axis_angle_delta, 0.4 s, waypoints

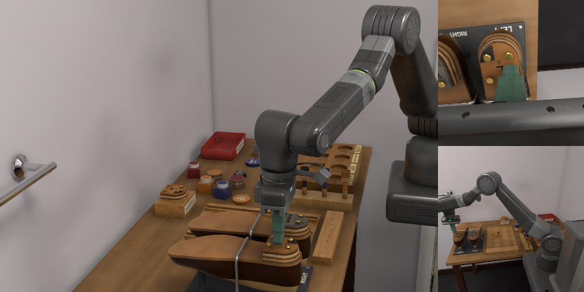R 361 596 184, 0 0 -100, 0 100 0, 0. Base. Camera 128 1652 783, 30 -89 -35, -95 -30 -4

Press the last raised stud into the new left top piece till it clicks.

position: 1.8 0.1 -1.0; rotation: 0.91 -0.25 -0.33 0.1; gripper: 0.0
base: 0.0 0.0 0.0
